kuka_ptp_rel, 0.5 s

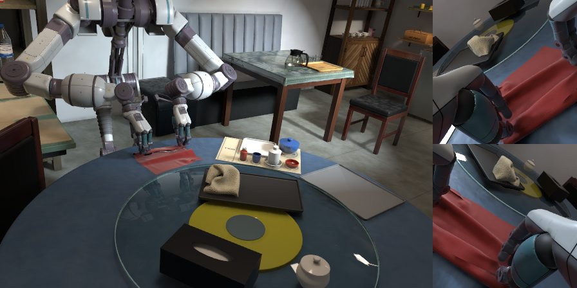R joints 68 46 -72 116 21 -69 65, 649 -101 40, 5 1 -100, 99 14 5, 10, tips 21 43 153, 30 74 154, 6 74 155. L joints 58 41 -63 119 14 -78 65, 632 87 40, 6 -1 -100, -100 3 -6, 6, tips 21 -45 153, 29 -71 155, 6 -72 154. Torso joints 484. Base. Camera 2048 -608 794, -76 48 -43, 49 86 9

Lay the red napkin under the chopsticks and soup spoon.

R: PTP_REL {A1 -0.31, A2 0.40, A3 0.10, A4 1.04, A5 -0.23, A6 -0.52, A7 0.30}
R: GRIP(19.6)
R: SET_thumb({thumb_x 0.1, thumb_y -2.5, thumb_z 0.0})
R: SET_index({index_x 0.2, index_y 0.5, index_z -0.1})
R: SET_middle({middle_x 0.0, middle_y 1.3, middle_z 0.0})
L: PTP_REL {A1 -0.37, A2 0.30, A3 0.08, A4 1.11, A5 -0.23, A6 -0.68, A7 0.26}
L: GRIP(16.8)
L: SET_thumb({thumb_x -0.1, thumb_y 0.0, thumb_z 0.4})
L: SET_index({index_x 0.0, index_y -1.4, index_z 0.0})
L: SET_middle({middle_x 0.0, middle_y -2.5, middle_z 0.2})
